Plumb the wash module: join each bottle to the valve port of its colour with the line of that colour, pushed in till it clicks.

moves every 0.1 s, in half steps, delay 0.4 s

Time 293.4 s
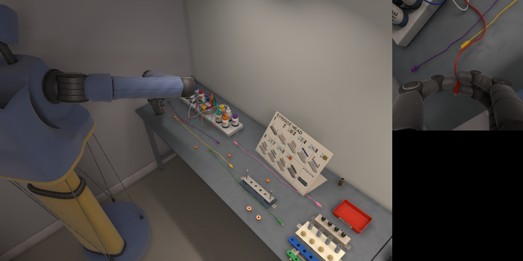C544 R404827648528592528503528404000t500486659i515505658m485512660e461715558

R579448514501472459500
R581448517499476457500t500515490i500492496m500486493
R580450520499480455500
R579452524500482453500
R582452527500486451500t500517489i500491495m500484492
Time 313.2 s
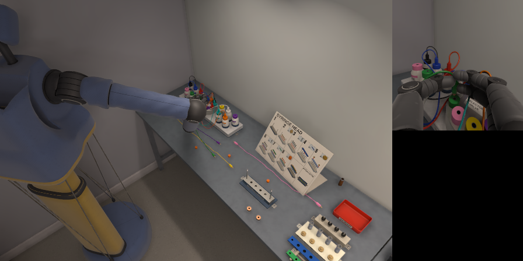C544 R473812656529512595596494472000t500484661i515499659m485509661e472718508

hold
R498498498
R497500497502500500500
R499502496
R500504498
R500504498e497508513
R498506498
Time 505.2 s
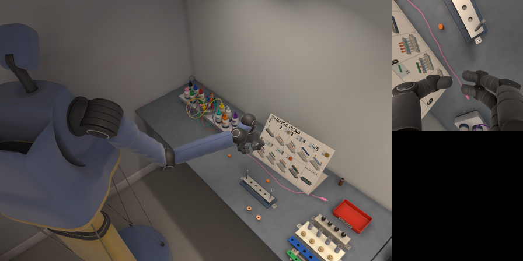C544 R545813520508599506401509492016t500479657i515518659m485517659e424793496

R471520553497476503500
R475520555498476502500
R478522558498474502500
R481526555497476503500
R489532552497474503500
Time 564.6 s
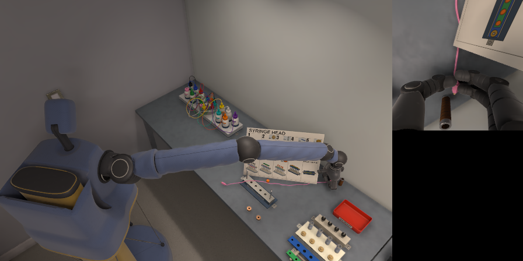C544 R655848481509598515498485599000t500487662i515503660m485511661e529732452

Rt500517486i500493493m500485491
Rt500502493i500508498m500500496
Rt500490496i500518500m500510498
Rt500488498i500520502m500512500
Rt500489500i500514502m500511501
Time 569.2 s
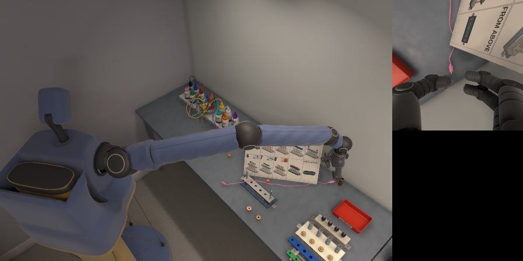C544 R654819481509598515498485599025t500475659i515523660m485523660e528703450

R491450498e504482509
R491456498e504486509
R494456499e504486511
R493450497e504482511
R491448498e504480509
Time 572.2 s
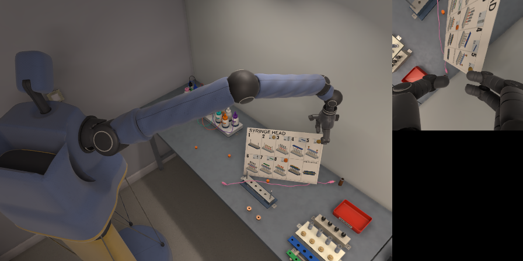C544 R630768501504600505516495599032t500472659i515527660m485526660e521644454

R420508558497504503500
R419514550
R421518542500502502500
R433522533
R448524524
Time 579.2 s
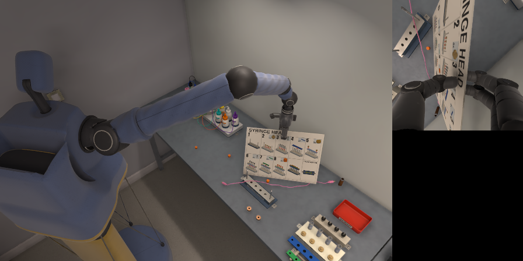C544 R593790524500600499523501597004t500490658i515516660m485516659e521644456

R479496507500496500500
R479496509502494500500
R481496508502494500500
R481494508502494500500
R482494510502494500500i500489494
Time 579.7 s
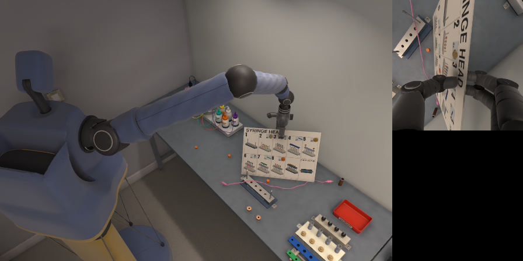C544 R588790526500600499519501598004t500490658i515515660m485516659e521642457

R482494510502494500500
R483496508502496500500
R483496508502496500500
R483496508502494500500
R485496505502494500500
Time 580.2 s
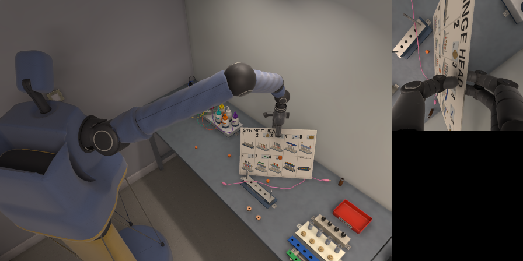C544 R584790529501600499513501599004t500490658i515515660m485516659e520641457

R485496505502494500500e500504510
R487496505e501504512
R487496505502496500500
R491496504
R492494502502498500500
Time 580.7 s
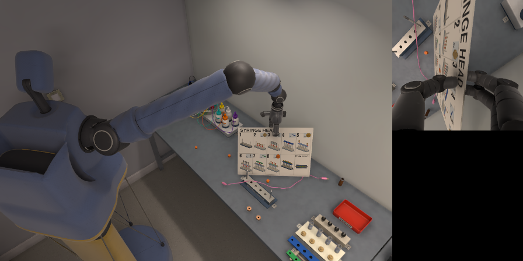C544 R581790531501600499508501600004t500490658i515515660m485516659e520639459

R494494499502498500500
R494496499
hold
hold
hold
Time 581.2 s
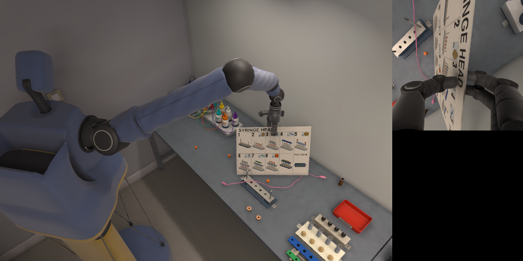C544 R579790532501600499506501600004t500490658i515515660m485516659e519638459

Rt500507496i500492496m500495498
Rt500502499i500498499m500498499
Rt500499500i500501500m500501500
Rt500497500i500502500m500502500
Rt500496500i500503500m500503500
Rt500494500i500504500m500505500
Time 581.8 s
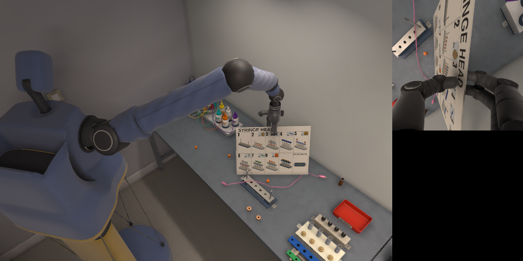C544 R579790532501600499506501600004t500490658i515516660m485516660e519638459

Rt500491501i500507500m500507500
Rt500492501i500506499m500507500
Ri500502499m500502500
Ri500498500m500497500
hold
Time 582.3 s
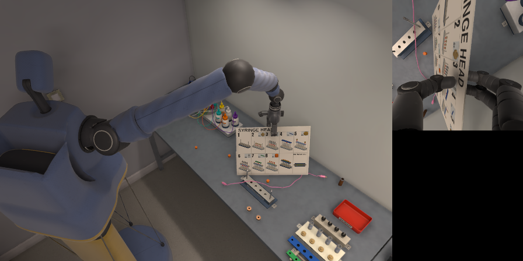C544 R579790532501600500506500600020t500481658i515522661m485523660e519639459

hold
hold
hold
hold
hold
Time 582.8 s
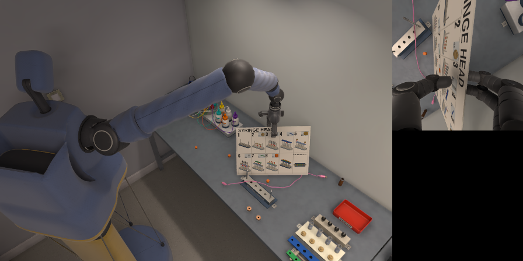C544 R579790532501600500506500600022t500477659i515522660m485522660e519639459

R496492501
R497482505
R498466511
R497442515
R499422515
R509412504
R525416493502500500500e485472507
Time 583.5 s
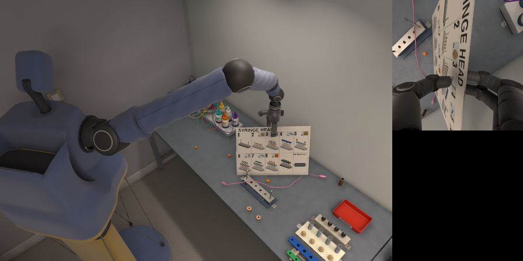C544 R579788533501600500506500600022t500477659i515522660m485522660e519637459

R550438477502504500500
R572462466502506500500
R586480463504506499500
R588488461504506499500
R583494458503504497500
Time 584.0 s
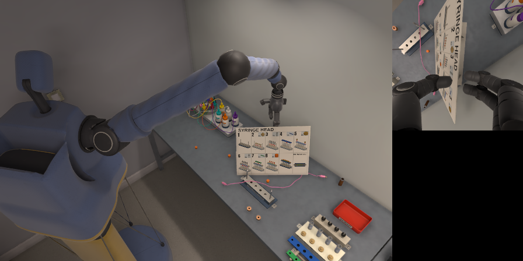C544 R583768534501600501506499600022t500477659i515522660m485522660e514628458

R578496454503504497500
R576496447505506497500
R573498441505506497500
R570502434505504495500
R567502430505504495500
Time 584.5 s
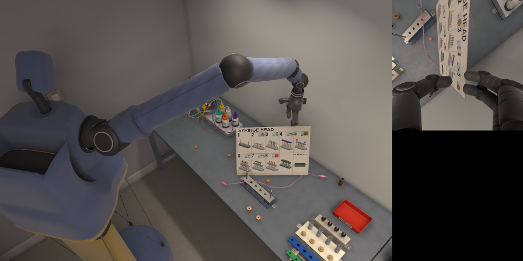C544 R607765524502600504511496599022t500477659i515522660m485522660e518635458

R560504428505504497500
R556504429505504497500
R550506428505504497500
R541504434
R527502447503502497500
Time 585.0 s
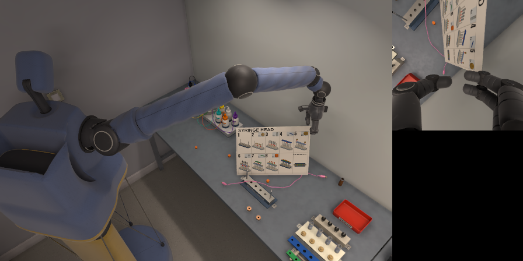C544 R629766506504600509516490598022t500477659i515522660m485522660e522645453

R517498464
R504498481
hold
hold
hold
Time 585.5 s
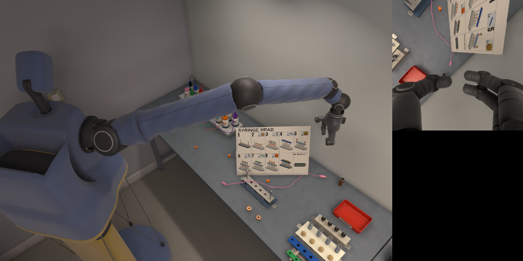C544 R640768492505599513518487597022t500477659i515522660m485522660e524652447

hold
hold
R493494497
hold
R494494499
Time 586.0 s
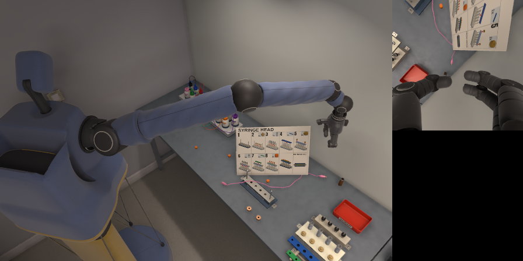C544 R641768490505599513518487598022t500477659i515522660m485522660e525652447

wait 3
R493498497
R493504497e503522516
R493514497e504532518
R493522497e503546516
R496532499e505558515
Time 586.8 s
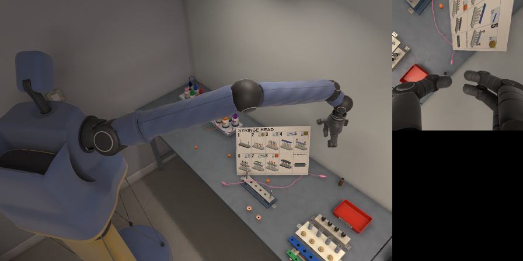C544 R640768491505599512518487598022t500477659i515522660m485522660e524652447

R496540499e507562515
R495540497e507560513
R493538497e507560513
R493532497e505556513
R495530497e505554515
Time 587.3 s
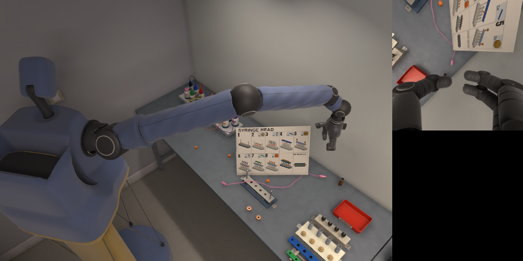C544 R641778491505599513518487598022t500477659i515522660m485522660e524659448

R493526497e505554515
R494532499e505556513
R496530499e505554515
R495526497e505552515
R495526497e505554513
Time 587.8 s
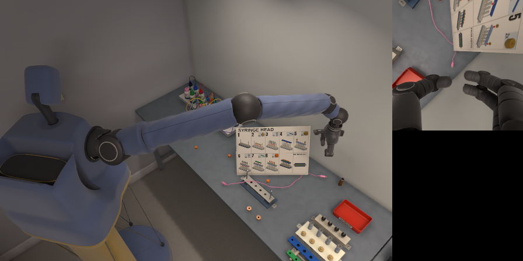C544 R640788490505599513518487597022t500477659i515522660m485522660e525669447

R493526497e505554513
R494530499e503554516
R496536499e503558516
R496538499e505564515
R496536499e505562513
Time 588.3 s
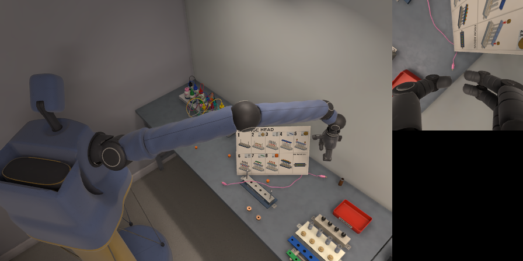C544 R640797490505599513518487597022t500477659i515522660m485522660e525679447

R495538497e504562511
R495538497e504562511
R494538499e505562513
R494536499e505560513
R496536499e505560513
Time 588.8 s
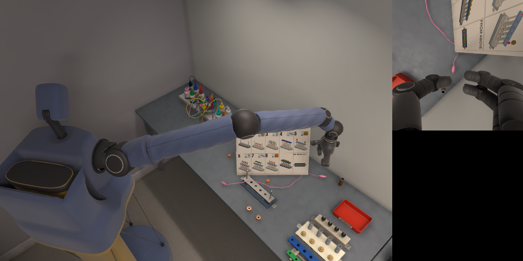C544 R640807490506599513518487598022t500477659i515522660m485522660e524690448

R495532497e505558513
R495532497e504558511
R496534499e504558511
R496534499e505558513
R496532499e505556513
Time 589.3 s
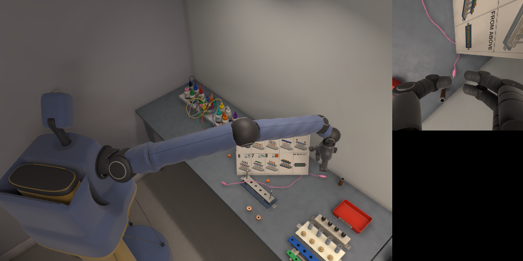C544 R640819490505599513518487597022t500477659i515522660m485522660e525701448

R496530499e504554511
R495528497e504552511
R495522497e503550512
R496514499e503544512
R494504499e503530514
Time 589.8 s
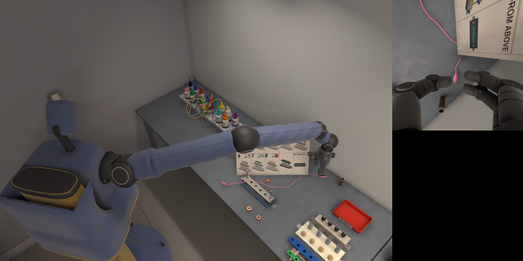C544 R640829491506599513518487597022t500477659i515522660m485522660e525711448

hold
hold
R496496499
hold
Rt500501500i500498500m500498500
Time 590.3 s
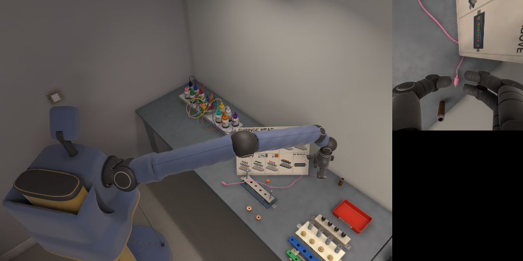C544 R640833490506599513518487598022t500477659i515522660m485522660e524716448

R498500498498502500500t500502499i500498499
R502502500496504501500t500501500i500499500m500499500
R507508503493506504500
R509512502491508504500
R511514504491508504500e506548566
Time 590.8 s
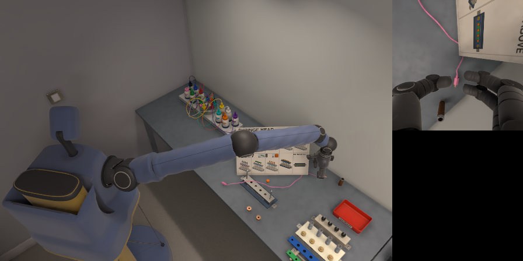C544 R640833490505599512518487597020t500478659i515520660m485521660e524716449

R509514502493506504500
R506514501491506504500
R504514501492506502500
R502510502496504501500
hold
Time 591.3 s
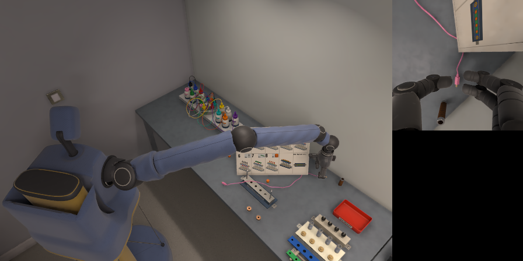C544 R644837491502600504525496597020t500478659i515520660m485520660e525723463

hold
R494494499
hold
hold
hold
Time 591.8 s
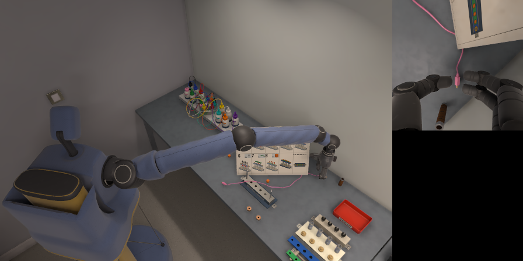C544 R645840491500600500528500596020t500478659i515520660m485520660e526729468

hold
R494510499
R494526499
R495532497
R495530497
R495520497500500500500
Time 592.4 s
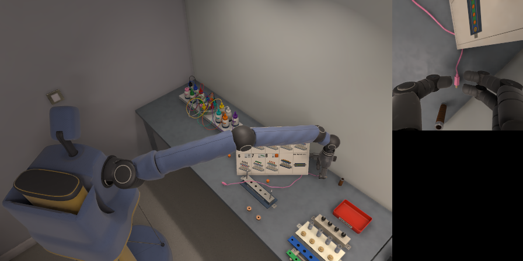C544 R645841492500600500528500596020t500478659i515520660m485520660e526730468

R494510499
hold
hold
hold
Rt500504500i500496500m500496500
